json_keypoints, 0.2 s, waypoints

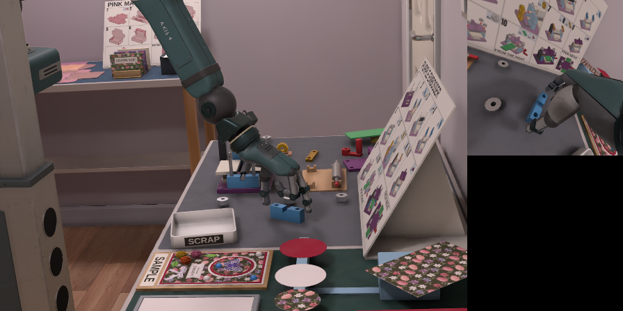R -78 -634 36, 13 -8 -99, -43 -90 2, 57, tips 15 -2 125, 15 96 125, 6 43 74. Base. Camera -1498 -868 591, 93 22 -30, 20 -98 -8
{"arm": {"points": [-93.4, -623.6, 154.3, -61.2, -599.1, 35.0, -94.3, -668.2, 36.5], "thumb": [15.1, -2.2, 124.6], "index": [14.7, 95.8, 125.4], "middle": [6.4, 43.1, 74.2]}, "base": [0.0, 0.0, 0.000]}

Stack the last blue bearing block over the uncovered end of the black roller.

{"arm": {"points": [-93.4, -623.4, 146.6, -61.2, -599.1, 27.3, -94.3, -668.2, 28.9], "thumb": [15.2, -3.0, 124.5], "index": [14.7, 95.6, 125.5], "middle": [6.4, 43.1, 74.3]}, "base": [0.1, 0.0, 0.000]}
